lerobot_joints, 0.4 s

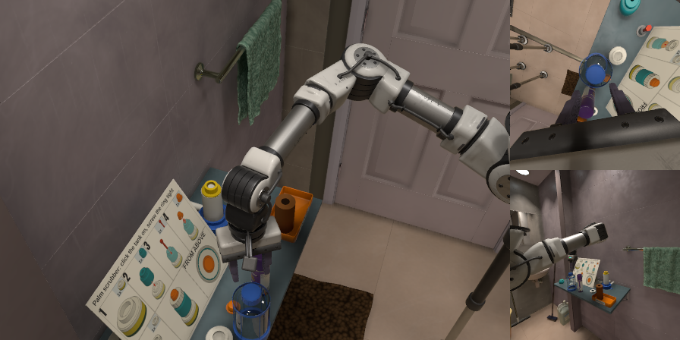R joints 18 107 -96 96 -71 81 -49, 693 273 190, -5 5 -100, 83 56 -1, 52. Torso joints 627. Camera 514 788 1037, 22 -66 -72, -95 -31 0
{"j1.pos": 18.5, "j2.pos": 106.6, "j3.pos": -95.6, "j4.pos": 95.5, "j5.pos": -70.5, "j6.pos": 81.0, "j7.pos": -49.1, "grip.pos": 47, "t1.pos": 626.9}

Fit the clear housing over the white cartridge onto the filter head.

{"j1.pos": 13.6, "j2.pos": 106.9, "j3.pos": -96.8, "j4.pos": 94.2, "j5.pos": -72.8, "j6.pos": 82.8, "j7.pos": -54.5, "grip.pos": 47, "t1.pos": 626.9}
